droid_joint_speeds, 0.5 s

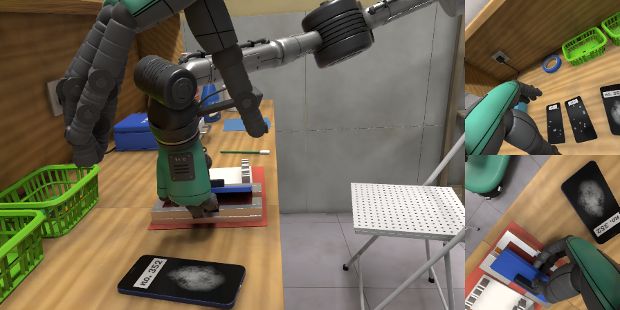R joints 75 22 -70 57 52 -101 -46, 564 -253 59, -19 -82 -54, 10 53 -84, 13, tips 16 33 124, 26 61 125, 6 61 125, -10 43 56, -22 41 51. L joints 64 8 -36 92 17 -102 37, 598 39 241, 0 0 -100, -100 0 0, 96, tips 15 12 123, 21 -106 124, 4 -106 125, -13 -107 122, -28 -104 102. Torso joints 224. Base. Camera 600 300 312, -14 -93 -34, -98 18 -7

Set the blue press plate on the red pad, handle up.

[-0.10, 0.15, 0.16, 0.15, 0.13, 0.17, -0.05, 0.79, 0.000, 0.000, 0.000, -0.005, 0.002, 0.000, 0.000, 0.002, 0.000, 0.000, -0.004, 0.015, 0.002, -0.005, 0.011, 0.00, 0.00, 0.00, 0.00, 0.00, 0.00, 0.00, 0.00, 0.000, 0.000, 0.000, 0.000, 0.000, 0.000, 0.000, 0.000, 0.000, 0.000, 0.000, 0.000, 0.000, 0.000, 0.000, 0.000, 0.000, 0.000, 0.000]
